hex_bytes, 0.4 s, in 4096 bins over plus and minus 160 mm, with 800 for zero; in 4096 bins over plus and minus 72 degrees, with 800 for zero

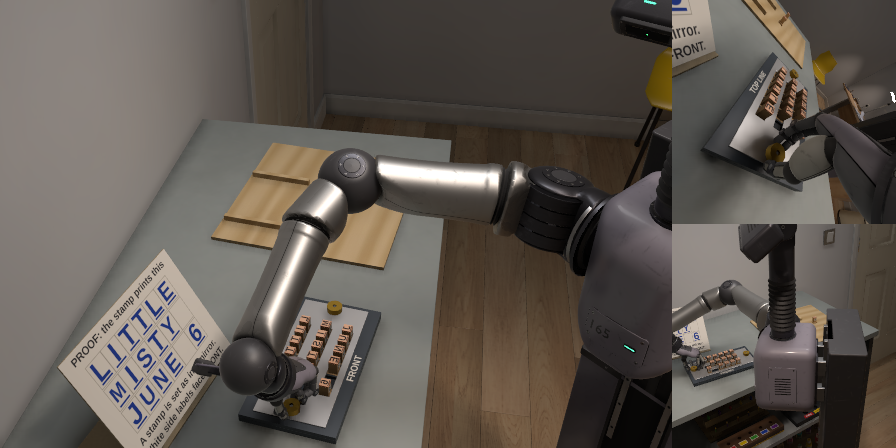R -65 899 748, 0 100 0, 55 0 83, 23, tips 13 21 104, 20 56 105, 5 58 105, -8 34 55. Base. Camera 935, 0 61 80, 100 0 0

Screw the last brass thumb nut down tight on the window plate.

8057E9807800800B1EEA38048417EF8017E48018067E9801800800800800800800
